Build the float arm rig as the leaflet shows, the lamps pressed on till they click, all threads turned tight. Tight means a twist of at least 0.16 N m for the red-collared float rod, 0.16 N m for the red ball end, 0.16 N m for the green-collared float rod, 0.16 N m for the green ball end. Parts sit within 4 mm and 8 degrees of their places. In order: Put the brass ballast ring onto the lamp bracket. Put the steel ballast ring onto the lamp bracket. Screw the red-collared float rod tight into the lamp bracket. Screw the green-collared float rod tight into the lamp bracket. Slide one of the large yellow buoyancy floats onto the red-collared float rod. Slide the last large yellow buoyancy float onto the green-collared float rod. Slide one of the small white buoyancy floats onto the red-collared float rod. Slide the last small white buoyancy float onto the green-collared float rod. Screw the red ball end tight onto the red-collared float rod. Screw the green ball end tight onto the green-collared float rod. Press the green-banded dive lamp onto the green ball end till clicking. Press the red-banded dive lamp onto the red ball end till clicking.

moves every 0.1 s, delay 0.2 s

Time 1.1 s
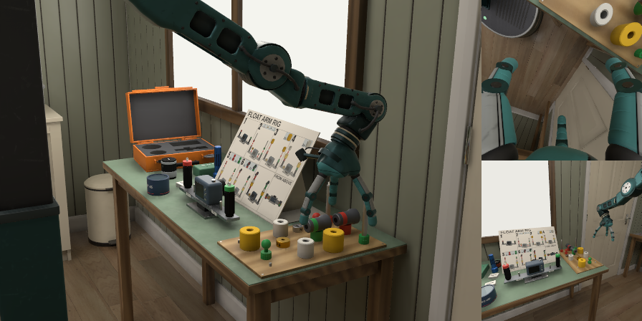C515 R555615557500600500589500546148t500416653i573542653m427542653e513532544

hold
R502500499500502498500t500506500i495497500m505497500
R506501498499505496500t500512500i490494500m510494500
R510502496498509493500t500511500i490494500m510494500
R513502494497512491500t500509500i491495500m509495500
R514503492496514490500t500506500i491495500m509495500
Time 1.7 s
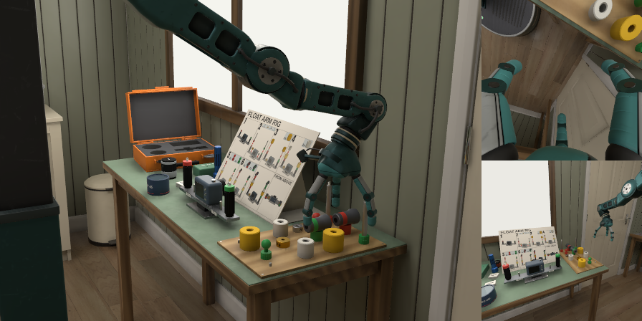C515 R558615556506600498592495539130t500427653i564537653m436537653e512534543

R515501492496515490500t500505500i491495500m509495500
R513501492497515490500t500505500i491495500m509495500
R512500491497515490500t500507500i491495500m509495500
R511499491498516490500t500508500i491495500m509495500
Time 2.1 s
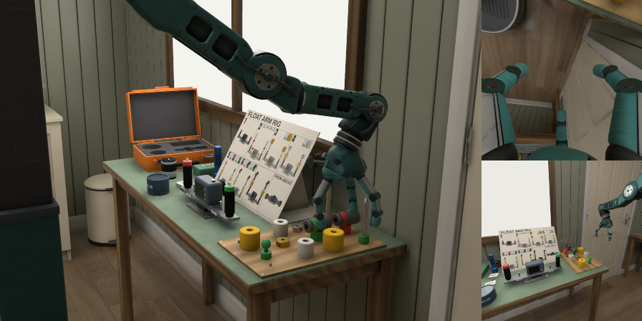C515 R564616552519598490597484520110t500434653i553531653m447531653e510537541

R510498491498516490500t500508500i490494500m510494500
R508498490498516491500t500508500i490494500m510494500
R507498490498517491500t500508500i490494500m510494500
R507497491499517491500t500508500i490494500m510494500
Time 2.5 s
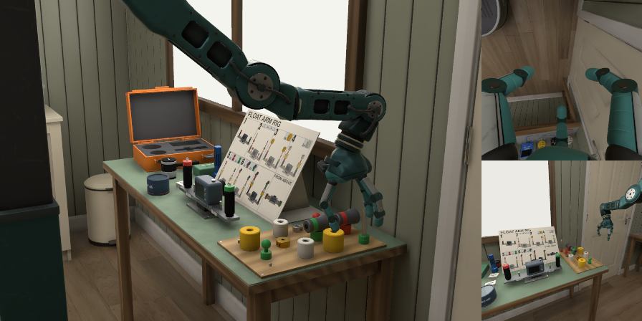C515 R568615548529594481595470498086t500444653i542524653m458524653e507542539

R505497490499516492500t500509500i489494500m511494500
R504496490499516492500t500512500i494497500m506497500
R502496490500517492500t500512500i495497500m505497500
R501496490501518492500t500513500i496498500m504498500
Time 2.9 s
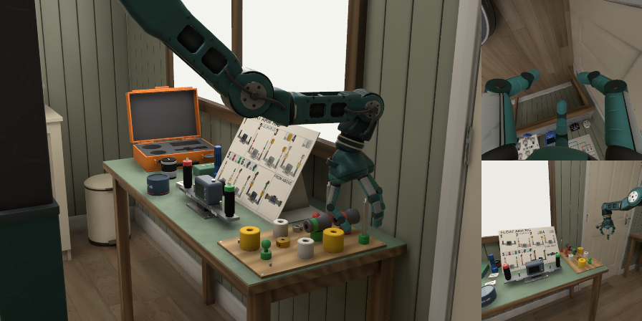C515 R571614544534590471588459475061t500455653i531518653m469518653e504545537

R500496490501517493500t500505498i491495497m509495497
R500496491501517493500t500517494i476486489m524486489
R499496492501517494500t500503499i497498499m503498499
R497496492501517494500t500513497i489494496m511494496
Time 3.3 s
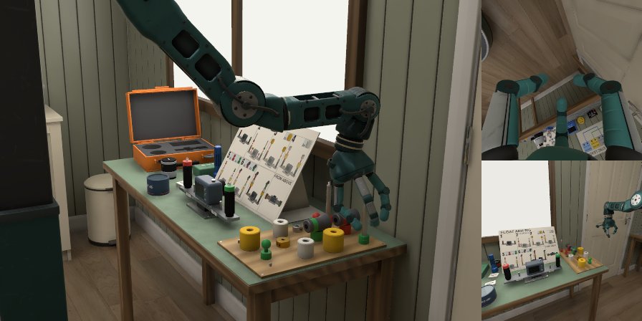C515 R571612539535586463573450454035t500469651i520512650m480511650e500549534

R496496492502518494500t500495503i513508505m487508505
R495496492502518494500
R494495492503517494500
R493495493503517495500
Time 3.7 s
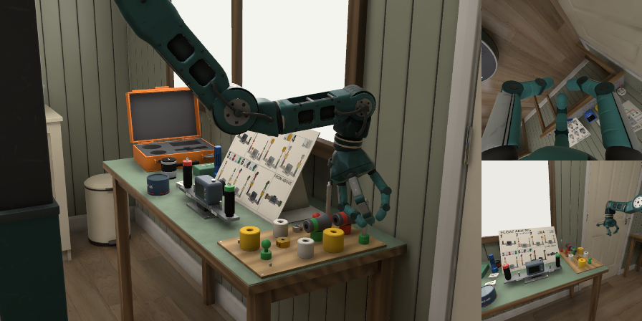C515 R569610536532584456554446435036t500472652i522513651m478513651e497552532

R492496494503518495500
R492496496504518495500
R491496496505517496500
R491496496505517496500
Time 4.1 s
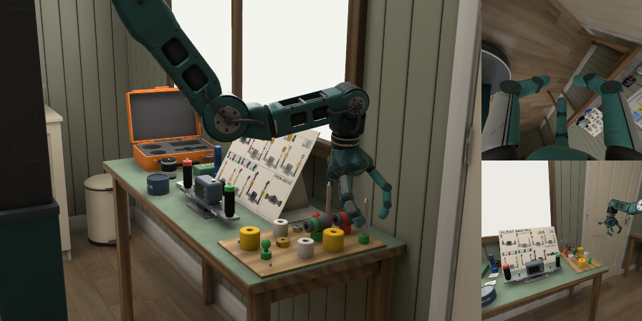C515 R566608533527584453534446423045t500469652i527515652m473515652e493555531

R490496496505517496500
R490496497505518496500
R489496499506518497500
R489496500506517497500
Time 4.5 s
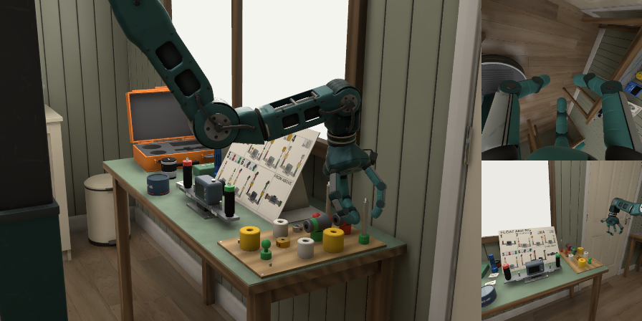C515 R562606532520587454506452413045t500469652i527515652m473515652e488559529

R489496500507517497500
R488496501507517497500
R487496502508517497500
R488495503508516498500
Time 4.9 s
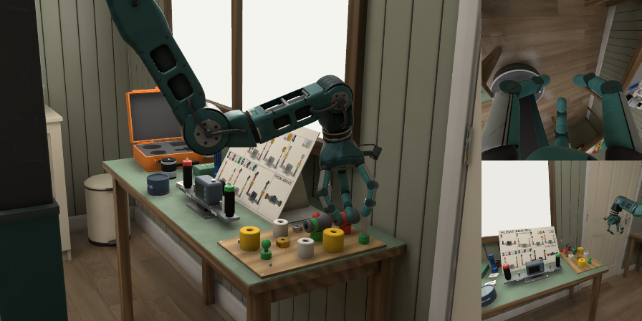C515 R556605532512590459481461410045t500469652i527515652m473515652e483561527

R488495503508516498500
R488495504509516498500
R488495506510516498500
R487494506510516499500
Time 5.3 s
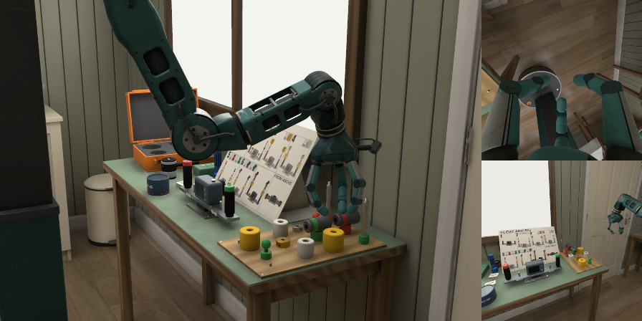C515 R551603534507595468459474413045t500469652i527515652m473515652e478563525

R488493507510516499500
R488493507510515499500
R488493508510514499500
R489495507510513499500
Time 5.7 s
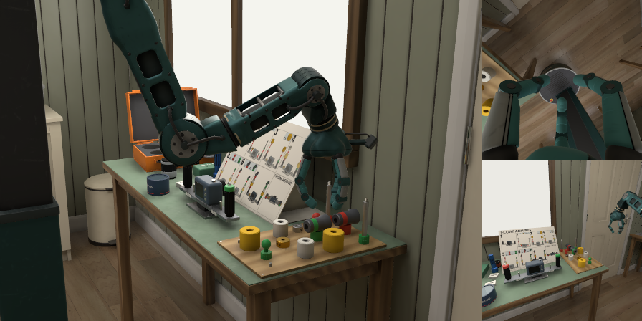C515 R546600537503598482439487422045t500469652i527515652m473515652e473565524

R492497506508510500500
R495499504505506500500
hold
hold
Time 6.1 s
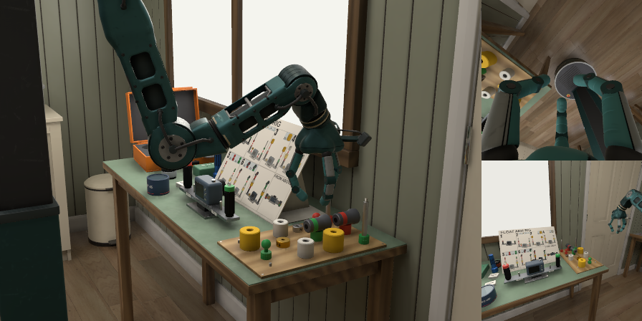C515 R542598540502600493428496431045t500469652i527515652m473515652e469567523

hold
B500500502
B500500508
B500500517
B500500527
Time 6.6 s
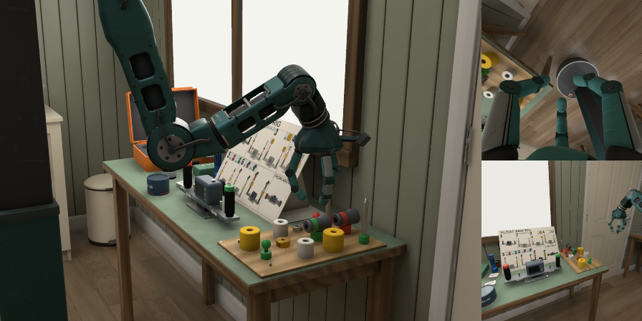C515 R542598540502600493428497431045t500469652i527515652m473515652e469567523

R500500501 B500500535
R500500502 B500500543
B500500550
B500500557
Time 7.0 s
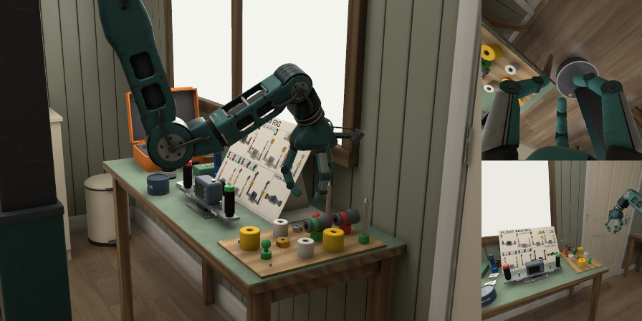C515 R539598550502600494434497425045t500469652i527515652m473515652e467567527

B500500563
B500500569
B500500573
R499500501 B500500577
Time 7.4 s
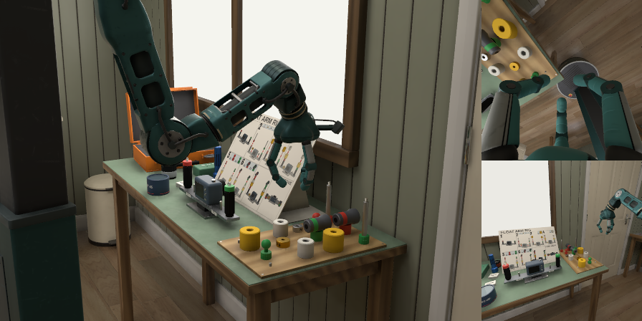C515 R532598566503600494446497416045t500469652i527515652m473515652e465567532

B500500580
B500500583
B500500584
B500500584
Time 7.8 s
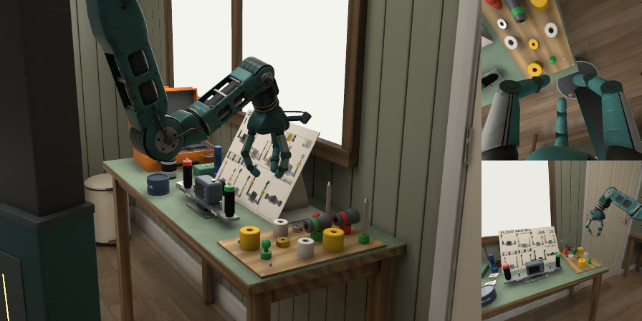C515 R514598591505600495469497405045t500469652i527515652m473515652e457567541

B500500584
B500500583
B500500581
B500500577
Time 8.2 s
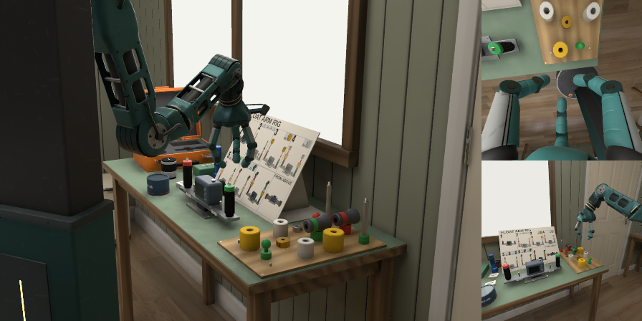C515 R492598609506600496493497400045t500469652i527515652m473515652e449567547

B500500573
B500500567
B500500563
B500500556
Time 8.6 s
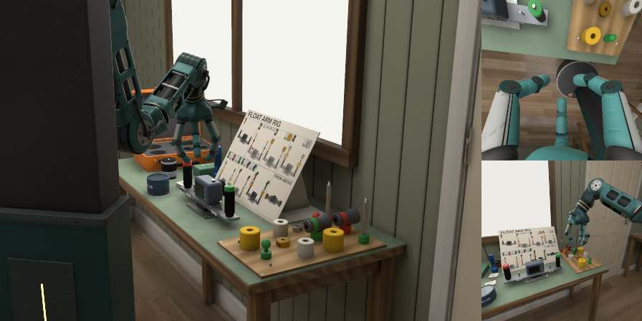C515 R471598620506600497513496401045t500469652i527515652m473515652e442567550

R501500499 B500500549
B500500541
B500500534
B500500526
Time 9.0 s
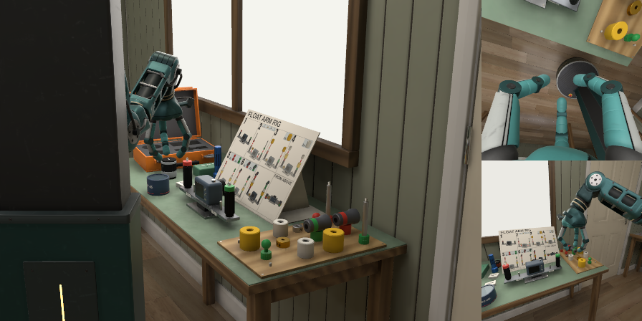C515 R450598625507600499531497405045t500469652i527515652m473515652e434567551

B500500517
R501500500 B500500508
B504500502
B514500499
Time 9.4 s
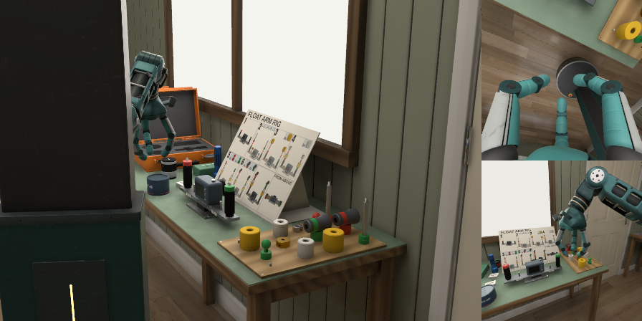C515 R442598626507600499538497408045t500469652i527515652m473515652e432567551

B527500499
B539500499
B549500499
B557500499
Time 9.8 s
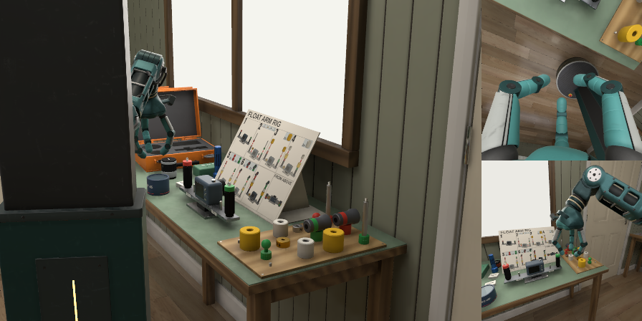C515 R442598633507600500538497407045t500469652i527515652m473515652e431567561

B563500499
B566500499
B566500499
R500500501 B562500499
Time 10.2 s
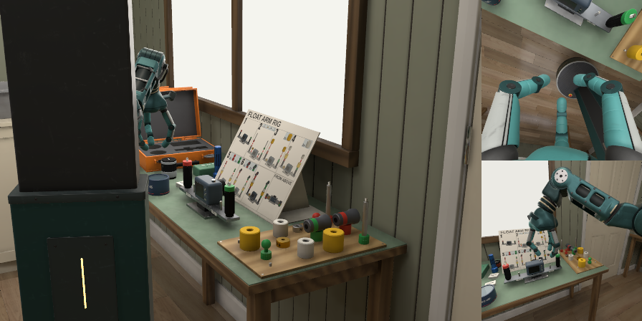C515 R439598658507600499538497407045t500469652i527515652m473515652e428567587

B556500500
B548500500
B538500500
B527500499
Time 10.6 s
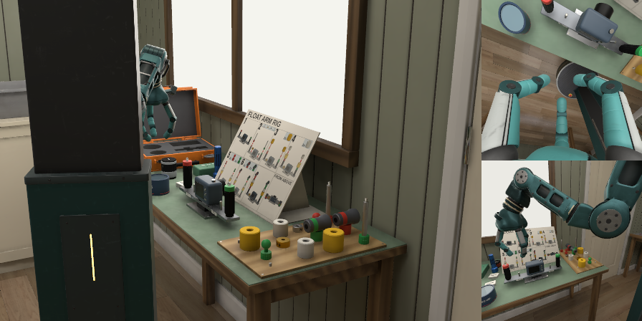C515 R437599682507600499537496407045t500469652i527515652m473515652e427567607

B514500499
B504500497
B499500492
B499500483
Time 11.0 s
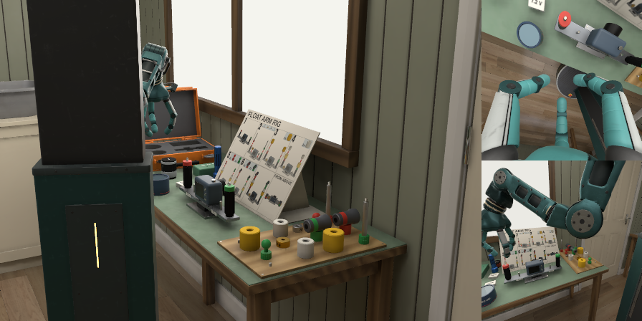C515 R436599695507600499537496407045t500469652i527515652m473515652e426567619

B500500473
R501501501 B500500464
B500500457
B500500450
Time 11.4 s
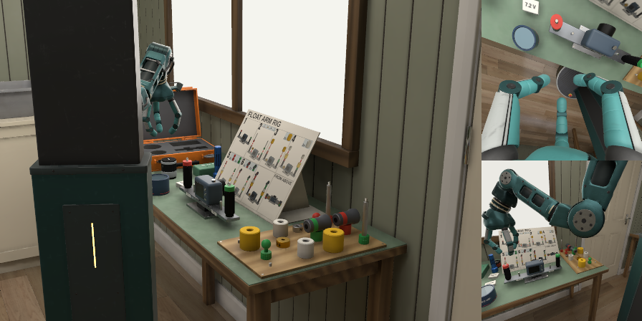C515 R443598692507600499532497405045t500469652i527515652m473515652e429567618

R501499499 B500500442
B500500435
B500500430
B500500426
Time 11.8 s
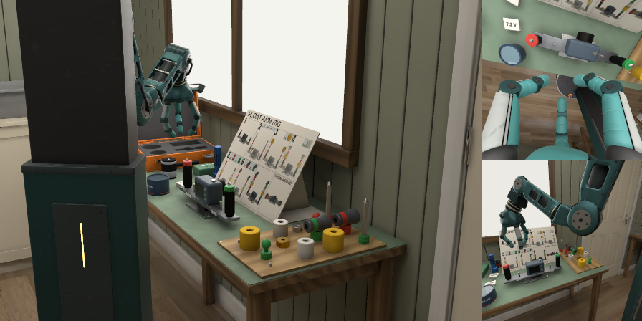C515 R461598688507600498517497401045t500469652i527515652m473515652e435567617

B500500423
B500500419
B500500416
R501500499500501500500 B500500416
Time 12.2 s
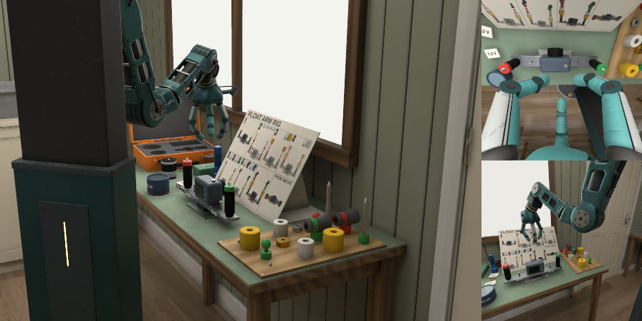C515 R482598678506600496498497400045t500469652i527515652m473515652e442567614

B500500416
R500500500 B500500417
B500500418
B500500421
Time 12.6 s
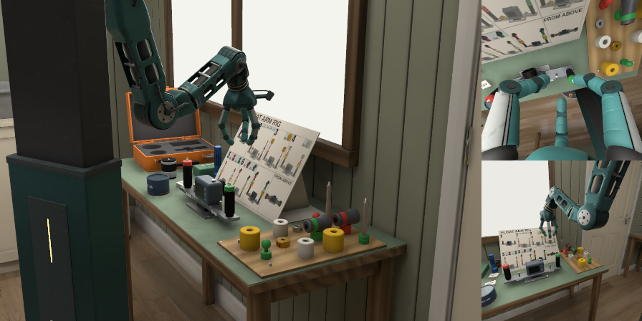C515 R507598658504600495469496405045t500469652i527515652m473515652e452567606

B500500425
B500500430
B500500435
B500500441
